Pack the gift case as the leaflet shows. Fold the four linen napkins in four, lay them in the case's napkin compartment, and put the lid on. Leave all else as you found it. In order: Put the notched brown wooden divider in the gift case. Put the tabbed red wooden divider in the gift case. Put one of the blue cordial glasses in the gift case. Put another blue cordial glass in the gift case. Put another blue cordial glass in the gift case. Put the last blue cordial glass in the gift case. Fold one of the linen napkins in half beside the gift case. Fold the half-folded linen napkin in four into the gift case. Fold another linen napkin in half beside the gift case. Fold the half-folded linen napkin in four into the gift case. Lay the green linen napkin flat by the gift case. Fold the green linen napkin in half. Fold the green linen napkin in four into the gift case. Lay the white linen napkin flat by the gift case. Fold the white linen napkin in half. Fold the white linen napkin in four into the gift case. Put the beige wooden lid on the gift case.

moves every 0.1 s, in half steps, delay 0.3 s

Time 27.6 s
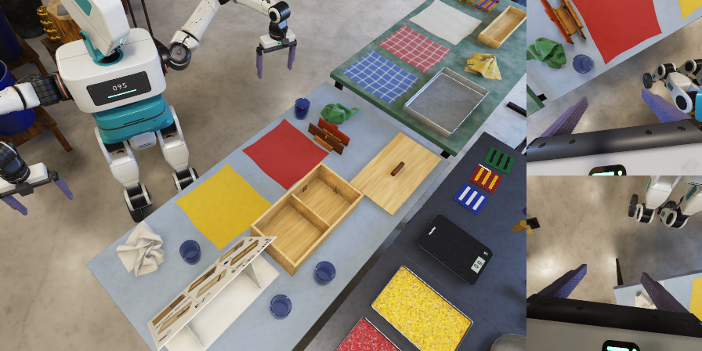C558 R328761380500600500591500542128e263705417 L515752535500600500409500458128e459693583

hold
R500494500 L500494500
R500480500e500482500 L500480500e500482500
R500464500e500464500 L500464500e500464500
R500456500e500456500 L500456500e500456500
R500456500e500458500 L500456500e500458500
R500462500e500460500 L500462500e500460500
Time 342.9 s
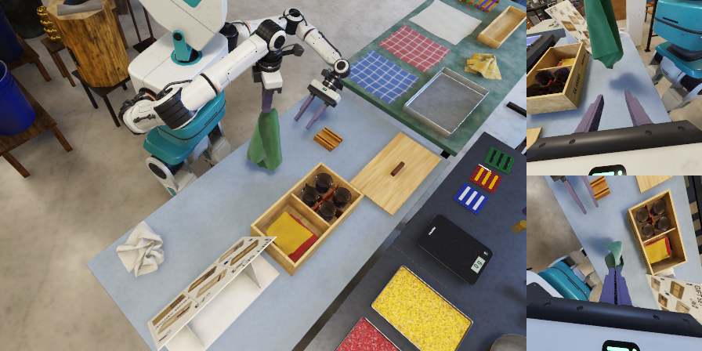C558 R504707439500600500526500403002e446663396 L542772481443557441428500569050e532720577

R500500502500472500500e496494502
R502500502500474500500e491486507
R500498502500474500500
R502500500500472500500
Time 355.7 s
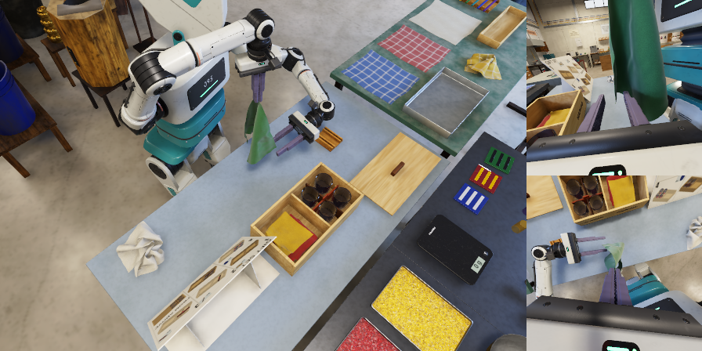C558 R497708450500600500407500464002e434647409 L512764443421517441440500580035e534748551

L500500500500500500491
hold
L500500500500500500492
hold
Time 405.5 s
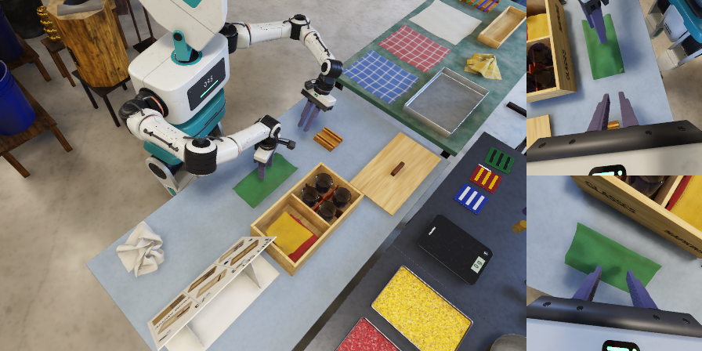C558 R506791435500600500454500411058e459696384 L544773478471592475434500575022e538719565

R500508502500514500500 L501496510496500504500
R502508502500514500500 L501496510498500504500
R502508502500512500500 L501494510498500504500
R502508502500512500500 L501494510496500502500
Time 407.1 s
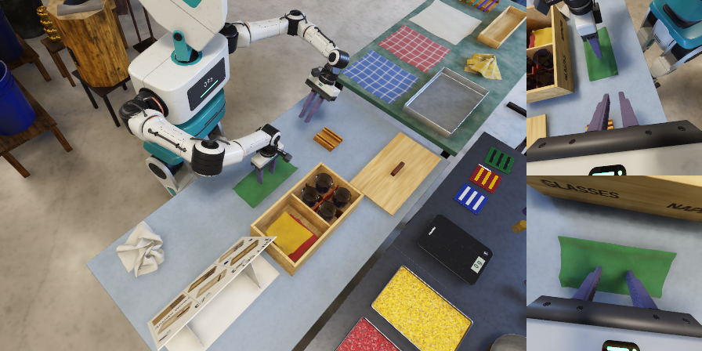C558 R507804437500600500430500429058e463702387 L545769486462587468435500576022e534719573

hold
hold
R500502500
R500504500
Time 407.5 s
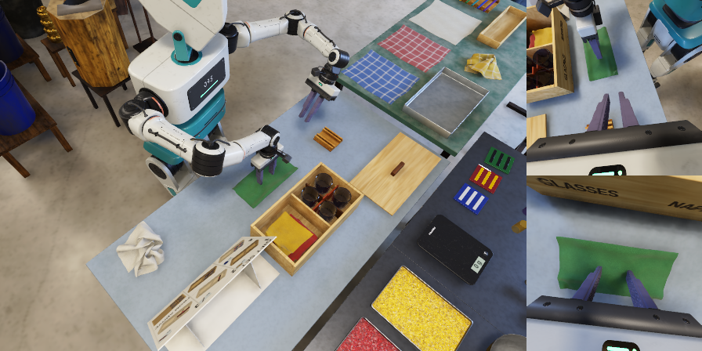C558 R507804437500600500430500429058e463702387 L545769486462587468435500576022e534719573

R500506500
R500506500
R500506500
R500504500
R500504500
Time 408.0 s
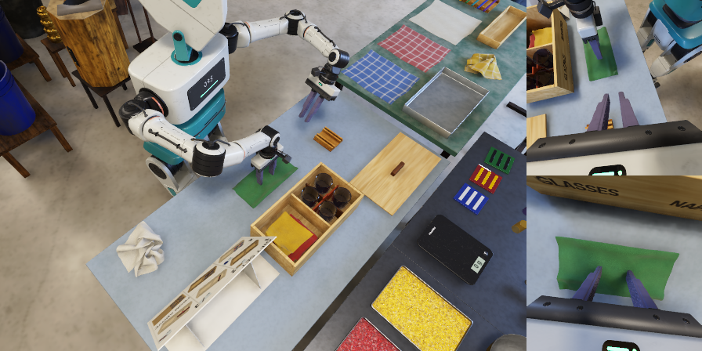C558 R507806437500600500430500429058e463703387 L545769486462587468435500576022e534719573

hold
R500502500
R500504500
hold
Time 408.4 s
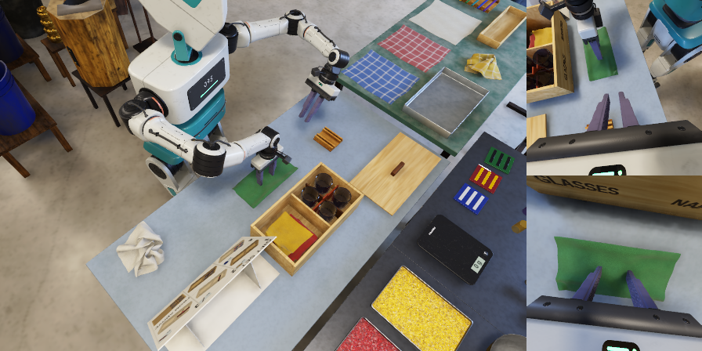C558 R507806437500600500430500429058e463703387 L545769486462587468435500576022e534719573

hold
R500506500
hold
hold
R500504500500500500491
hold
R500506500
hold
R498506500500500500494
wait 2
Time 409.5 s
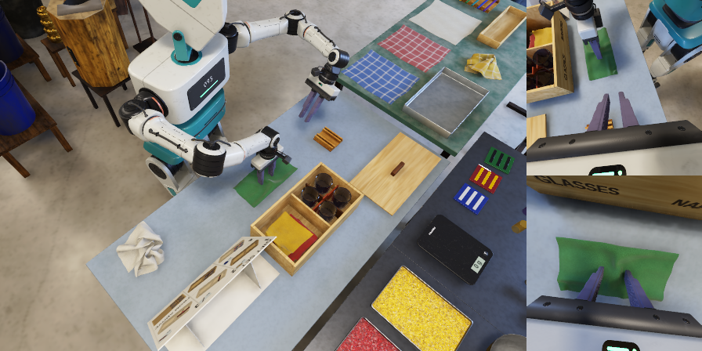C558 R507806437500600500430500429049e463703387 L545769486462587468435500576022e534719573

hold
R498504500
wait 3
R498506500500500500491
hold
hold
R498504500
R500504500500500502493
hold
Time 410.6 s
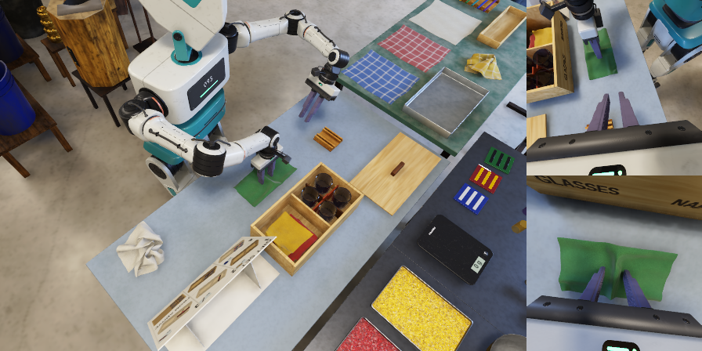C558 R507806437500600500430500429036e463703388 L545769486462587468435500576022e534719573

R500506498
hold
hold
hold
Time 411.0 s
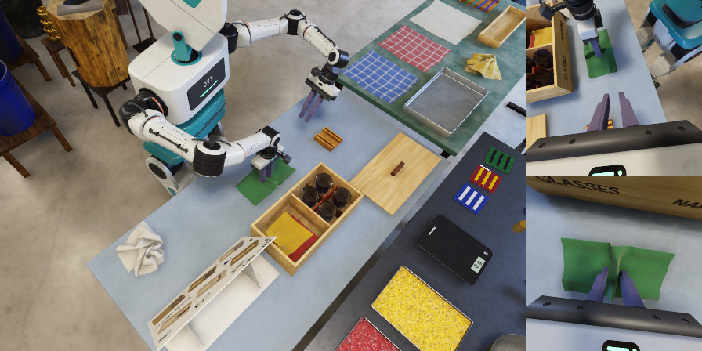C558 R507806437500600500430500429029e463704388 L545769486462587468435500576022e534719573

hold
hold
R500506498500500500491
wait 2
R500508498
hold
R498506500500500500494
hold
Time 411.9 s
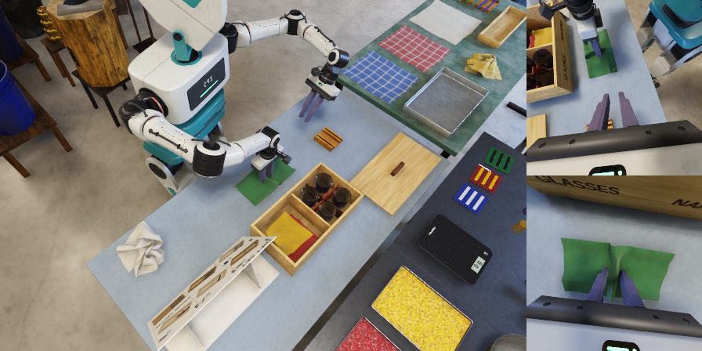C558 R507806437500600500430500429020e463704387 L545769486462587468435500576022e534719573

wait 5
R498506498500500500493
hold
hold
hold
hold
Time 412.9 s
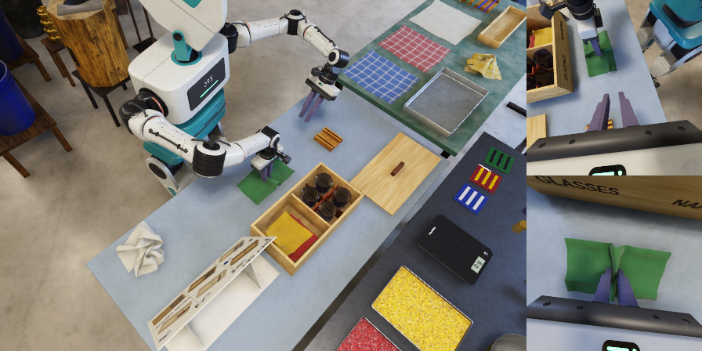C558 R507806437500600500430500429015e463703387 L545769486462587468435500576022e534719573

R498506500500500502497
hold
R498506498500500500497
hold
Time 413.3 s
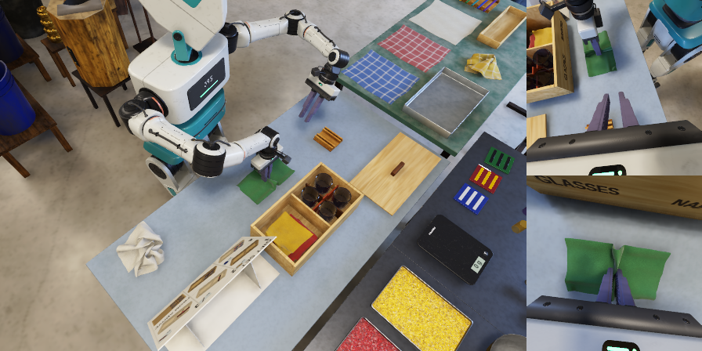C558 R507806437500600500430500429003e463704387 L545769486462587468435500576022e534719573

hold
hold
hold
hold
R498508498
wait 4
R500492500
R498480498500498502500
R500466500
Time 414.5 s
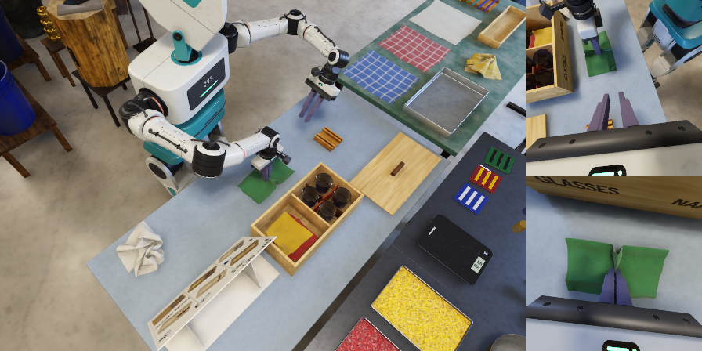C558 R507806437500600500430501429003e463704387 L545769486462587468435500576022e534719573

R500454500500498500500
R500444500498496500500
R500438500500496500500
R500436500500496500500
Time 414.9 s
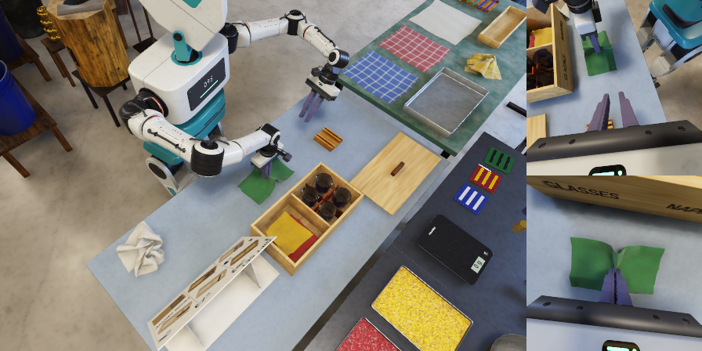C558 R507800437500600500431500428003e462700386 L545769486462587468435500576022e534719573

R500436500500496502500
R500438500500496502500
R502438500500496500500
R500438500500496500500
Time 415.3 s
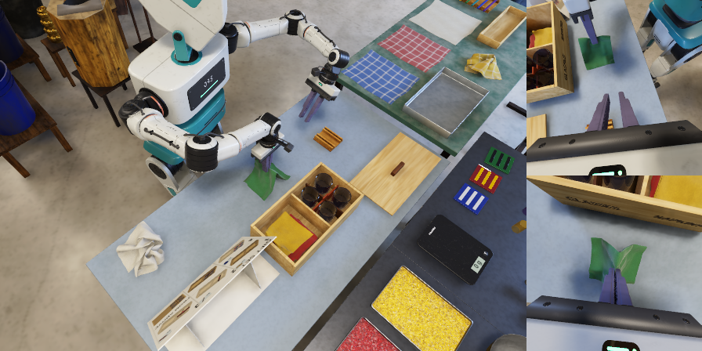C558 R507786437500600500433500426003e459693385 L545769486462587468435500576022e534719573

R500438498498496500500
R502442496500496500500
R503448494500496502500
R503454490500490502500
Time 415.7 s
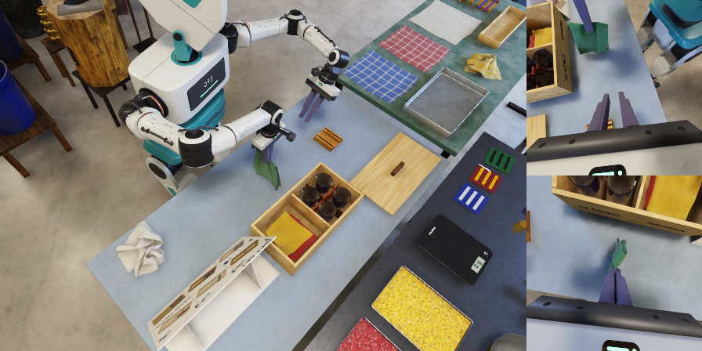C558 R507772437500600500435500424003e456686385 L545769486462587468435500576022e534719573

R505462487498486500500
R508470481498482500500
R508476477498478500500
R509482473498476500500
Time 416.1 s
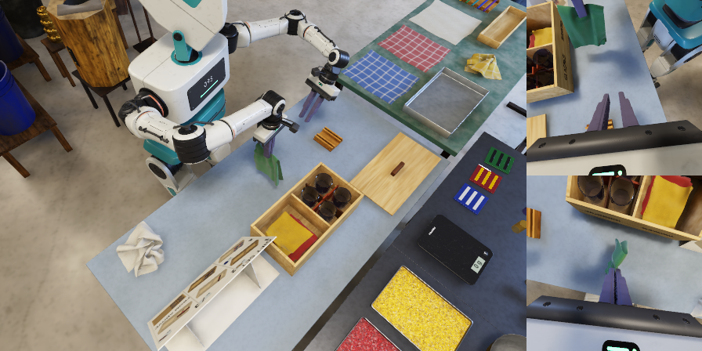C558 R508762435499600499441499420003e453683385 L545769486462587468435500576022e534719573

R509486471496476500500
R509488471496478500500
R511486471496478500500
R511486471498476500500
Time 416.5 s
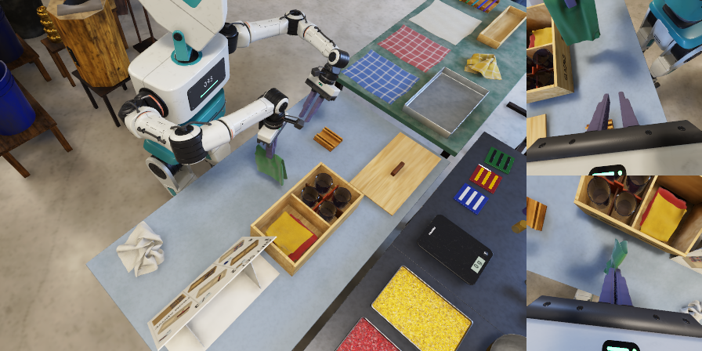C558 R510757429499600498456498410003e452683384 L545769486462587468435500576022e534719573

R511486471498476502500e496496498
R509486473498478500500
R509486473496478500500
R509486471496478500500
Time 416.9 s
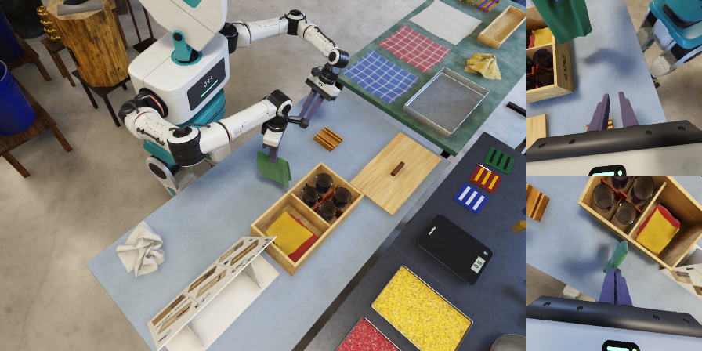C558 R512754423499600496472496404003e451683383 L545769486462587468435500576022e534719573

R511486473498478500500
R506492483498486500500
hold
hold
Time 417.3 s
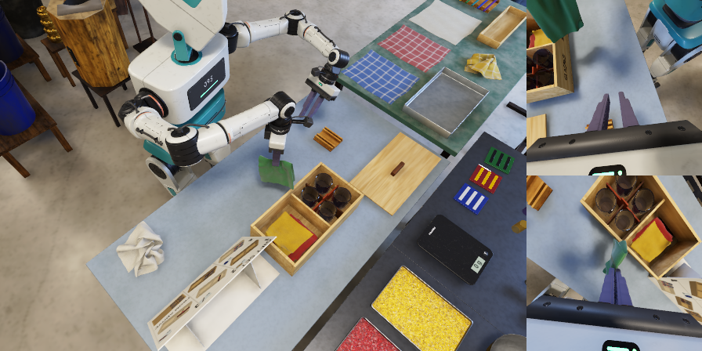C558 R514751417500600494488494401003e450683382 L545769486462587468435500576022e534719573

hold
R505494487500490500500
R509488475500480500500
R511486471498478502500
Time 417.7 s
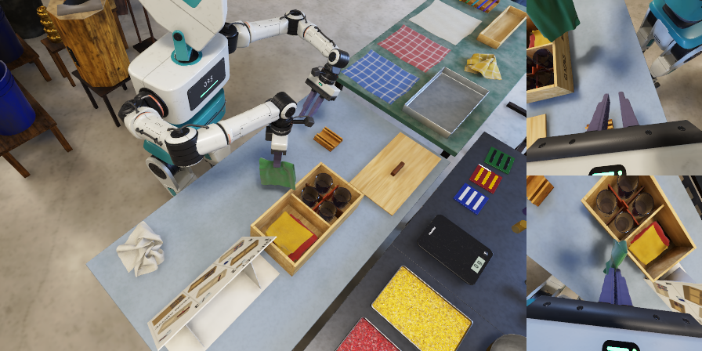C558 R514751416500600493490493401003e450682382 L545769486462587468435500576022e534719573

R513488469496478502500
R515488466496476500500
R516490462498476498500
R518494456496478498500
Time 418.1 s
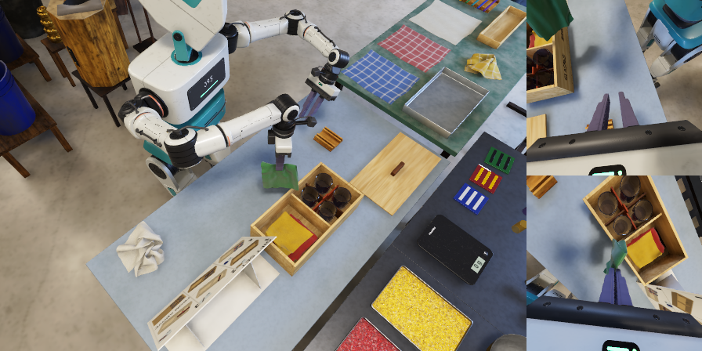C558 R517748410500600492506492401003e450683381 L545769486462587468435500576022e534719573

R521496452494478497500
R525498449492478497500
R527498447492478497500
R528500445491478495500
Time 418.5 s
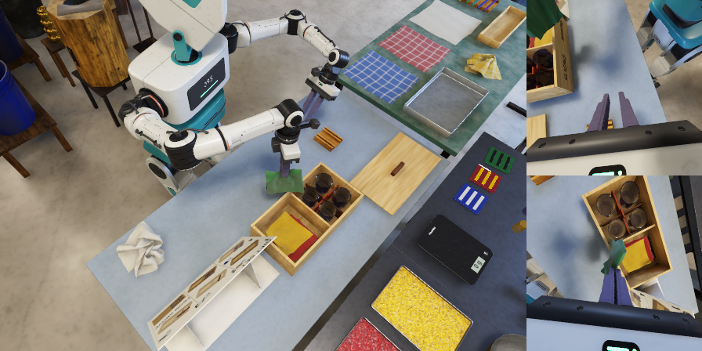C558 R521746401503599489523489403003e449684380 L545769486462587468435500576022e534719573

R528500445491478495500
R528500445492478497500
R530500445492478497500
R530500445493478495500
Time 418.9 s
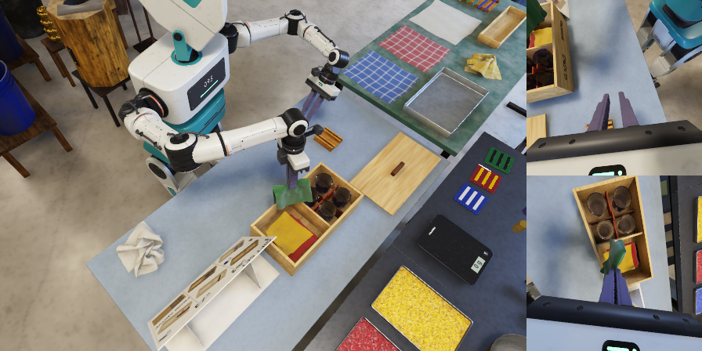C558 R527746389508598484538482409003e449686379 L545769486462587468435500576022e534719573

R528500445493478495500
R528500445491478495500
R529500447492478497500
R527504449492478497500
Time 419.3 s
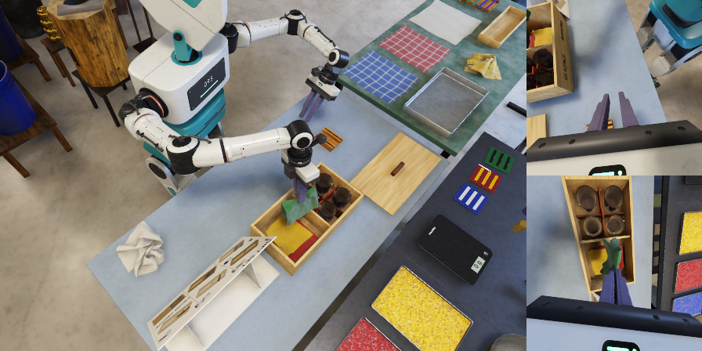C558 R533746377513597481552477418003e450688379 L545769486462587468435500576022e534719573

R525510453493480495500
R520518462494484497500
R515530472496490498500
R510544485498494498500
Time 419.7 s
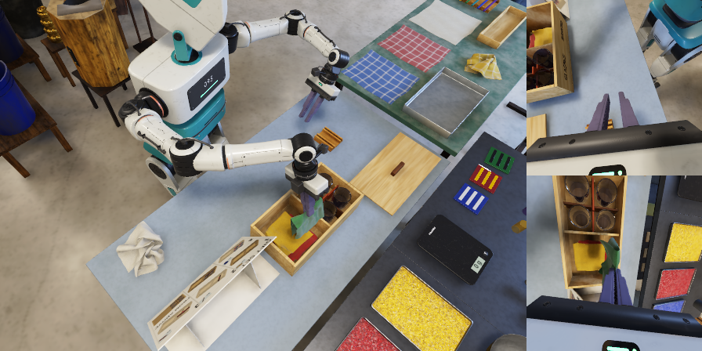C558 R539747366519596479564471429003e451691379 L545769486462587468435500576022e534719573

R505552491
R500552496
R500548498
R500538500
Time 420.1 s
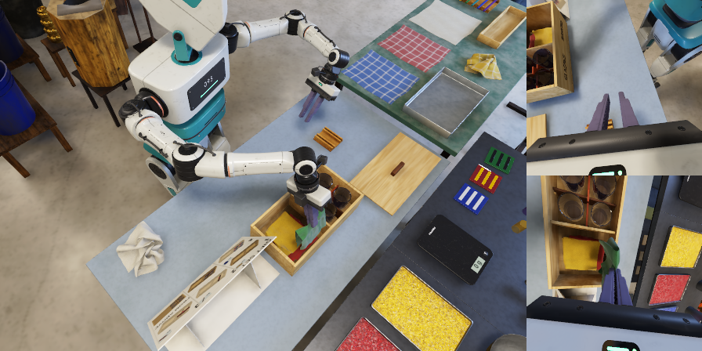C558 R542756361521595478567469433003e452696378 L545769486462587468435500576022e534719573

R500524500
R498512500
hold
hold
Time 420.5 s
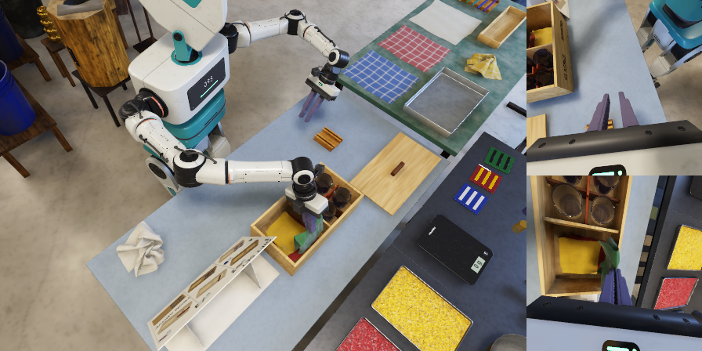C558 R542765361522595478567469433003e452699376 L545769486462587468435500576022e534719573

hold
hold
hold
hold
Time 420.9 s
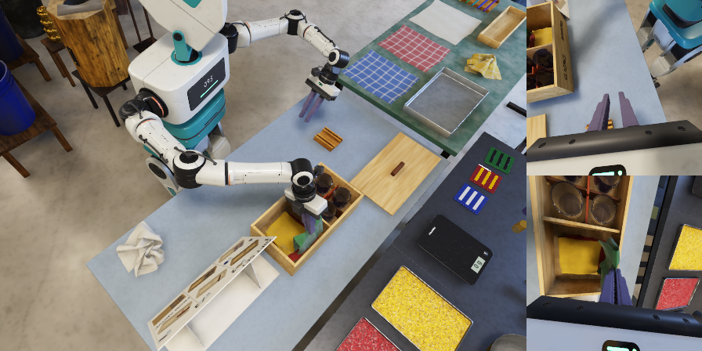C558 R541765361522595478567469433003e452700376 L545769486462587468435500576022e534719573

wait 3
R500506502
R498512502
R496520504
R494522505e498502496
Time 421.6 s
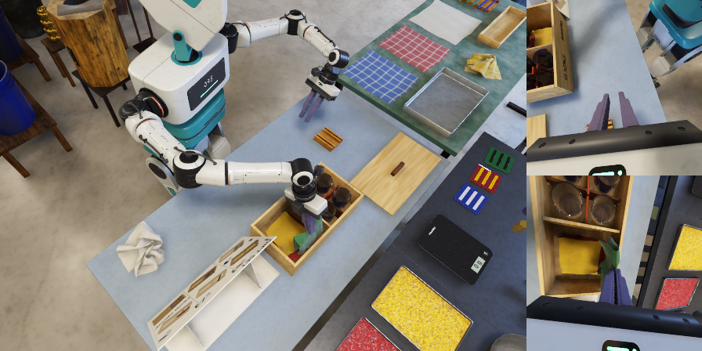C558 R541765361522595478567469433003e452700376 L545769486462587468435500576022e534719573

R493526507e498500496
R493528509502500500500
R489528509502500502500
R487526511502500504500
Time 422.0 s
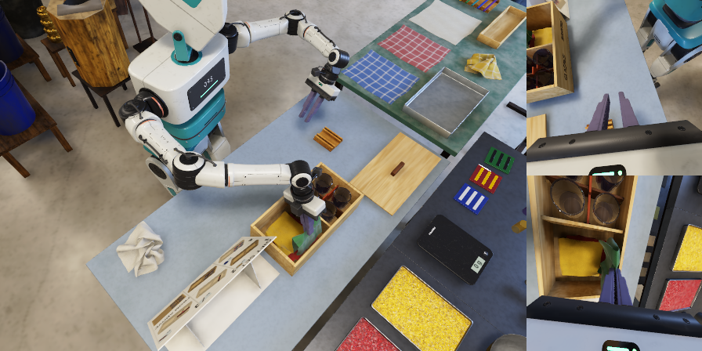C558 R540770362522595478567469433003e451700375 L545769486462587468435500576022e534719573

R485524514504500504500
R484524516504500504500
R484524516504500504500
R486526516504500504500
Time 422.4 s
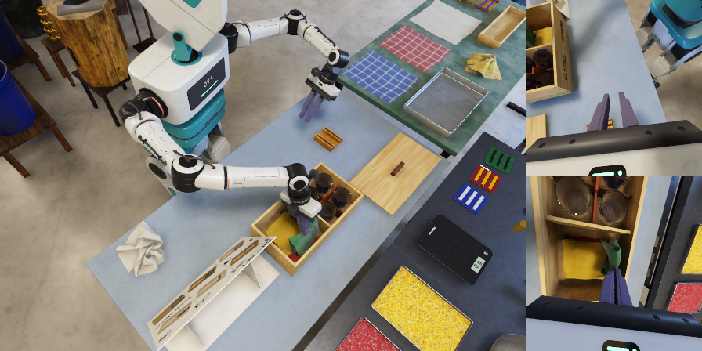C558 R538776365520596480568472432003e450702374 L545769486462587468435500576022e534719573

R486526516504500504500
R484524516504500504500
R484522516502500504500
R484522516502500504500
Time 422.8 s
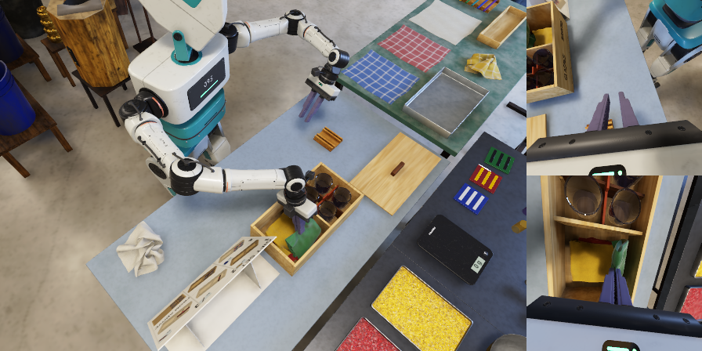C558 R534781368517597483568476431003e449704373 L545769486462587468435500576022e534719573

R484524516504500504500
R484524516505500506500
R484524516505500506500
R484522518507500505500
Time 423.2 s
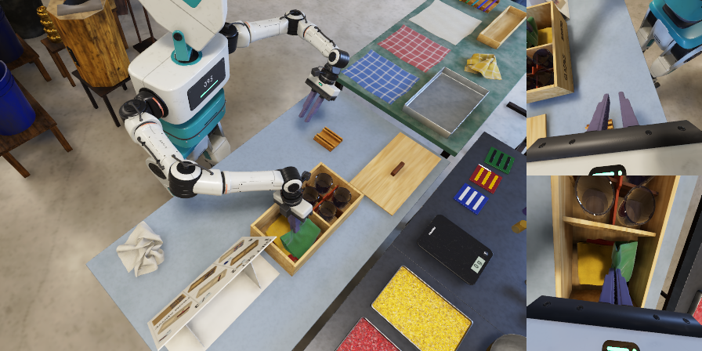C558 R531786372515598485569479430003e448706372 L545769486462587468435500576022e534719573

R482522518507500505500
R482522518507500505500
R482522518505500506500
R482520518505500506500
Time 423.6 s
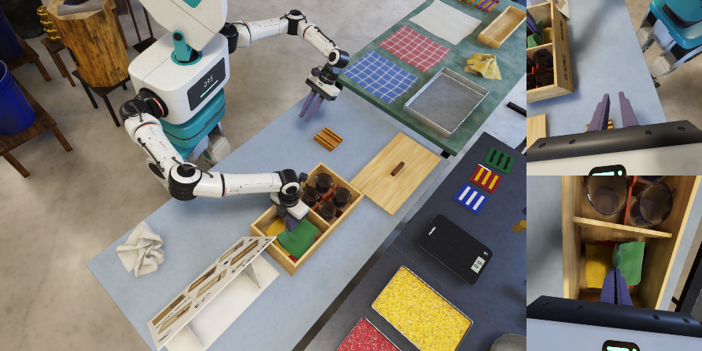C558 R527791375511599489569485430003e447708371 L545769486462587468435500576022e534719573

R484518516505500506500
R485514514505500506500
R487510511504500504500
R491506509
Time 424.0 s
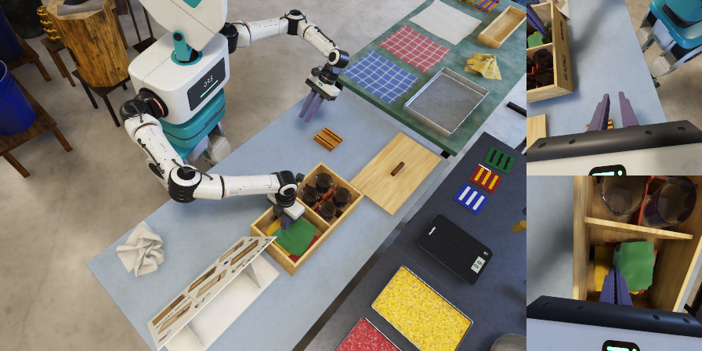C558 R523796379507600493570490429003e447710371 L545769486462587468435500576022e534719573

R494504505502500502500
hold
hold
hold
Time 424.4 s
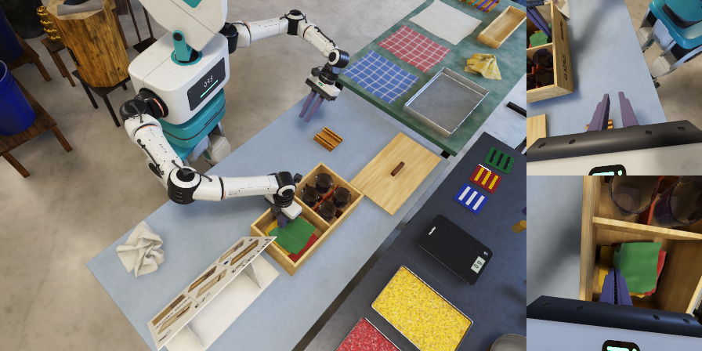C558 R521798381505600495570493429003e446711371 L545769486462587468435500576022e534719573

R500498500500500500519
hold
hold
hold
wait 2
